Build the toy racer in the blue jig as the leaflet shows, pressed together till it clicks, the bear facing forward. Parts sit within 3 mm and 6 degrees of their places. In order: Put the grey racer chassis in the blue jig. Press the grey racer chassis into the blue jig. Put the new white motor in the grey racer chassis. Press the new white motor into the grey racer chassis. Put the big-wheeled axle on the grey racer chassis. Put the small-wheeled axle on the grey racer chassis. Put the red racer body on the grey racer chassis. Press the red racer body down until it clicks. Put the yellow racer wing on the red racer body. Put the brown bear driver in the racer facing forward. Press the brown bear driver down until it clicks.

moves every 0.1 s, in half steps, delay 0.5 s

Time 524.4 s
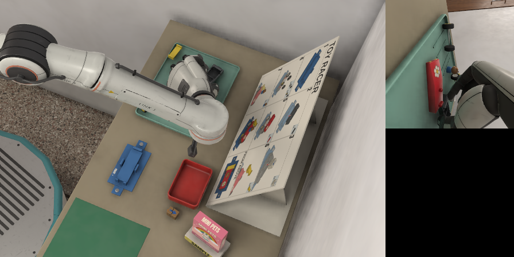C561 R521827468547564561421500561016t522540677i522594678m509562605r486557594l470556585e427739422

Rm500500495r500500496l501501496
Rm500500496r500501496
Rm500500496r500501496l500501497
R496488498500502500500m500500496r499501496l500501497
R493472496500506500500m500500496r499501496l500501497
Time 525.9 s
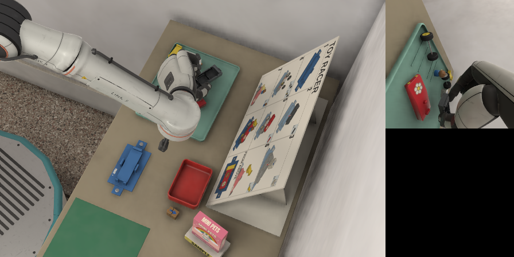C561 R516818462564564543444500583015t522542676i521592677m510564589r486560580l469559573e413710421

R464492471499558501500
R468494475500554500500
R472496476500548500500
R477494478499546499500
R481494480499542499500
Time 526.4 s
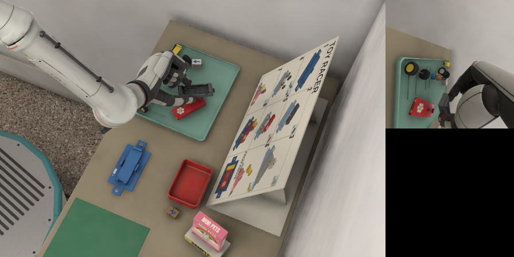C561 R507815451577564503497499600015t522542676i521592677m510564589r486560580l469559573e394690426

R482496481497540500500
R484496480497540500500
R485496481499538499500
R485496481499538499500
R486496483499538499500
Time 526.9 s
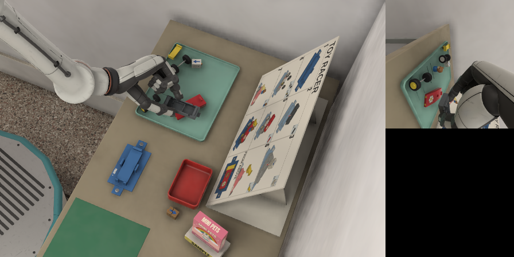C561 R499814442569564468543499590015t522542676i521592677m510564589r486560580l469559573e384683432

R487496480499538499500
R487496477499542499500
R485496475497544500500
R485498475496544498500
R485498473496548498500
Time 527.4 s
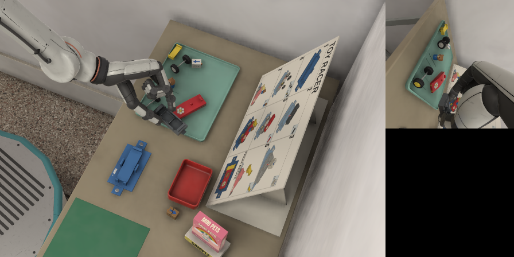C561 R493814435553565445572500569015t522542676i521592677m510564589r486560580l469559573e381682438

R484500468497552500500
R483502464497556500500
R480504461497558500500
R479506460496560501500
R481508463496556501500
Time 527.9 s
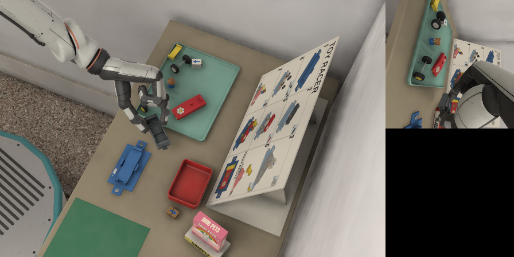C561 R487814427527565429593500536015t522542676i521592677m510564589r486560580l469559573e383683444

R485514470496548501500
R488522476494536500500
R493526484496522498500
R497516491497510500500
hold
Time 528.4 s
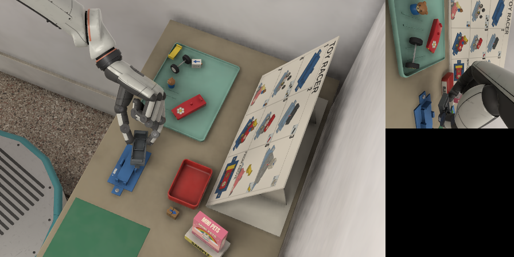C561 R479816416487566426599501484015t522542676i521592677m510564589r486560580l469559573e393690448

Rt500510497r499501499
hold
hold
hold
R500498500
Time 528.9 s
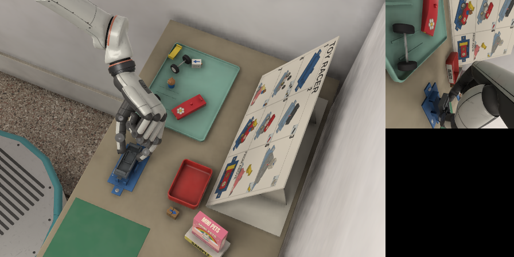C561 R476821412470564430592501461015t522542676i521592677m510564589r486560580l469559573e400696449

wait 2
R499500499
R500504497499498501500
R500506497498498504500
R500510497
R499514499500498500500
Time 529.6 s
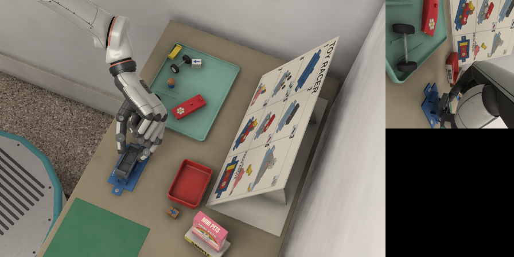C561 R476821412470564429592500461015t522542676i521592677m510564589r485561579l469560572e400696449

R497512500
R497508500
hold
hold
hold
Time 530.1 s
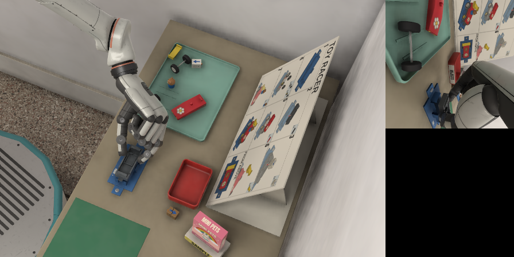C561 R476824411469563429593502462015t522542676i521592677m510564589r485561579l469560572e402698449

R499500499t500505499i501495499
Rt500499500i500499500
Ri500501500
Rt500499500i500502500
Rt500499500i500502500
Rt500498500i500503500
Rt500496500i500503500
Rt500495500m500499503r500499502l500499502
Ri500502500m500499508r501496504l500500504
Rt500497500m499499508r500498508l500498505
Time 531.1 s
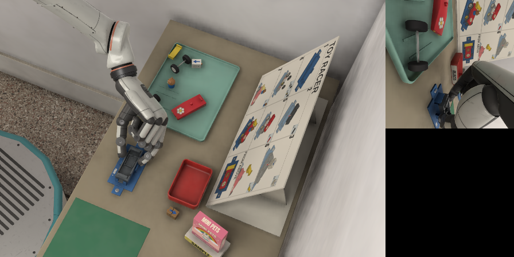C561 R476825411470563428593502462018t521540676i521595677m510564589r485561579l469560572e402698449

R497490500i500502501m499500509r500499506l502497508
R494478500m500500503r500500504
R487476498494500497500m500500503r500500503l501498504
R475488499488500493500m500500503r500500503l500500503
R463502499480500491500r500500503l500500502
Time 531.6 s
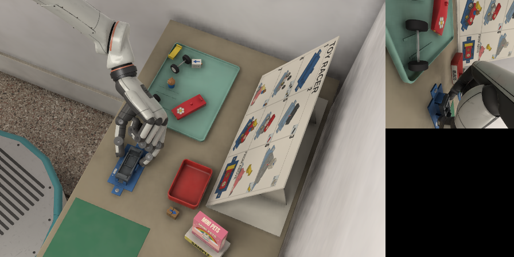C561 R476825411470563428593502463025t521534676i521598677m509563596r486557584l468559576e402698449

R458508499478500488500m500500503r500500503
R465510497480500491500m500500503r500500503
R479514498486500494500
R487518498492502497500
R493518498
